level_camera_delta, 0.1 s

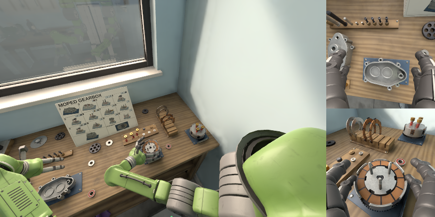R -74 695 360, 54 39 74, 81 0 -59, 114, tips 18 -65 147, 18 65 147, -18 59 148, -18 -59 147. L -554 605 197, -29 91 30, 89 15 43, 126, tips 18 74 147, 18 -74 147, -18 -74 147, -18 74 147. Base. Camera 770, 0 72 70, 100 0 0

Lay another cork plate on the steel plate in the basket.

R500508501500500500501t500500500i500500500m500495501r500505501 B500500500
